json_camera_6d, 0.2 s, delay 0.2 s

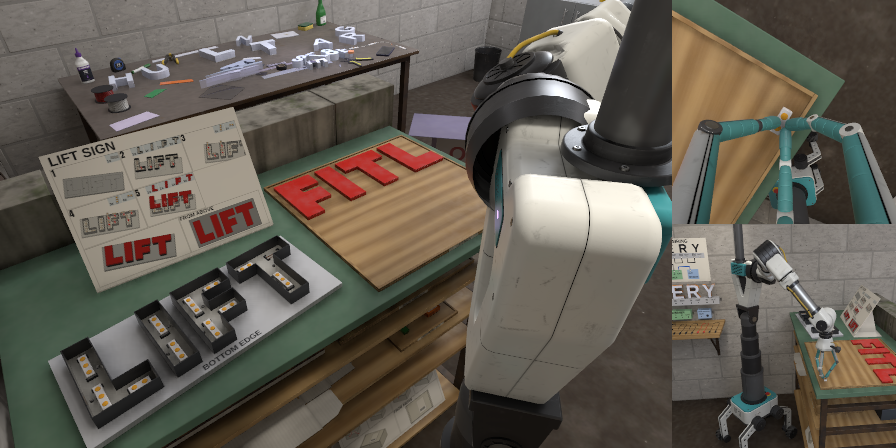R 452 -78 1145, 3 79 61, 58 48 -66, 5, tips 0 -11 199, 6 5 198, -5 5 198. Base. Camera 1549, -3 -80 -60
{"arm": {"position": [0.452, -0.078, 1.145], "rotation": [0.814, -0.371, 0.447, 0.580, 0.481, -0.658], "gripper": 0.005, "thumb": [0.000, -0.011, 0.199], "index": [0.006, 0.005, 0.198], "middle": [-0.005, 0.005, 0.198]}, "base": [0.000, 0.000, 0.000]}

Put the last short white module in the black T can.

{"arm": {"position": [0.451, -0.084, 1.141], "rotation": [0.814, -0.370, 0.447, 0.580, 0.480, -0.658], "gripper": 0.000, "thumb": [0.000, -0.004, 0.197], "index": [0.001, 0.001, 0.196], "middle": [0.000, 0.000, 0.195]}, "base": [0.000, 0.000, 0.000]}
